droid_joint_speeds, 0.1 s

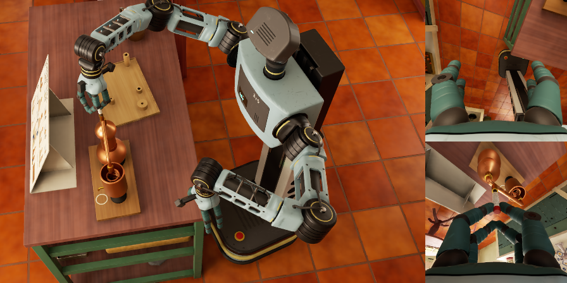R joints 115 30 -97 64 -71 92 97, 594 -167 1171, 17 15 -97, -47 88 6, 4, tips 18 -9 130, 19 11 131, -19 4 130, -19 -5 130. L joints 119 66 -101 117 107 -98 141, 405 261 1090, 0 0 -100, 0 -100 0, 112, tips 19 66 131, 19 -66 131, -19 -66 131, -19 66 131. Torso joints 708. Base. Camera 690 796 2445, -26 -46 -85, -90 43 4

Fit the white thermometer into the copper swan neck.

[-0.06, 0.04, -0.01, 0.07, -0.03, -0.07, 0.02, 1.00, 0.000, 0.000, 0.000, 0.000, 0.000, 0.000, 0.000, 0.000, 0.000, 0.000, 0.000, 0.000, 0.00, -0.01, 0.00, -0.01, 0.00, 0.00, 0.00, 0.00, 0.000, 0.000, 0.000, 0.000, 0.000, 0.000, 0.000, 0.000, 0.000, 0.000, 0.000, 0.000, 0.000, 0.000, 0.000, 0.00]
